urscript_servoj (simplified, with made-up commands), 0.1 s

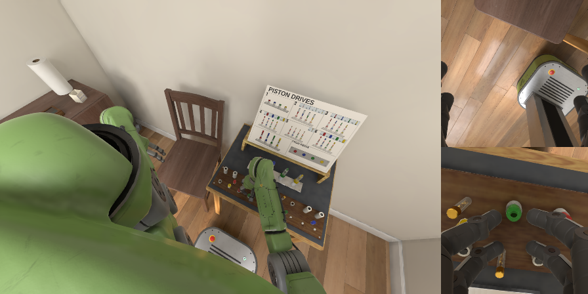R joints -35 -4 22 82 136 125 70, 395 24 33, 0 0 -100, -19 98 0, 24, tips 18 -20 146, 18 20 147, -18 19 146, -18 -20 147. L joints 60 -35 85 61 57 -144 117, 259 504 184, 0 0 -100, 51 -86 0, 126, tips 18 74 147, 18 -74 147, -18 -74 147, -18 74 147. Torso joints 761. Base. Camera 94 35 827, 49 26 -84, 47 -88 0
right: servoj([-0.6100, -0.0613, 0.3810, 1.4386, 2.3767, 2.1897, 1.2193])
right: rq_move(207)
right: set_thumb([0.018, -0.020, 0.146])
right: set_index([0.018, 0.020, 0.147])
right: set_middle([-0.018, 0.019, 0.146])
right: set_ring([-0.018, -0.020, 0.147])
left: servoj([1.0467, -0.6150, 1.4917, 1.0577, 0.9931, -2.5069, 2.0463])
left: rq_move(0)
left: set_thumb([0.018, 0.074, 0.147])
left: set_index([0.018, -0.074, 0.147])
left: set_middle([-0.018, -0.074, 0.147])
left: set_ring([-0.018, 0.074, 0.147])
set_torso([0.761])
set_base([0.000, 0.000, 0.0000])

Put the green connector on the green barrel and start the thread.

right: servoj([-0.6083, -0.0544, 0.3619, 1.4296, 2.3987, 2.1536, 1.2408])
right: rq_move(213)
right: set_thumb([0.018, -0.018, 0.146])
right: set_index([0.018, 0.017, 0.146])
right: set_middle([-0.018, 0.018, 0.146])
right: set_ring([-0.018, -0.016, 0.146])
